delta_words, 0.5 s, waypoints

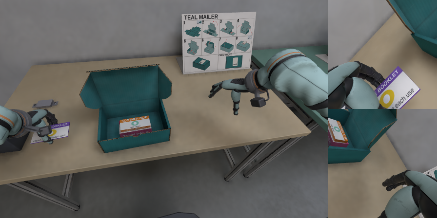R 207 365 353, 0 100 0, -62 0 78, 81, tips 13 -11 103, 18 89 104, 3 90 105. L -337 411 264, 0 100 1, 27 1 -96, 52, tips 13 -4 104, 17 -69 106, 4 -70 105. Base. Head -13 42. Camera 528, 2 75 66, 100 -3 0

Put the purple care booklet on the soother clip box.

R away 1 tipaway 0t500500500i501500500m500500500 L right 114 down 1 near 9 tipnear 1 cw 1 close 15t500494500i501504500m500502499 B500500500 E500500
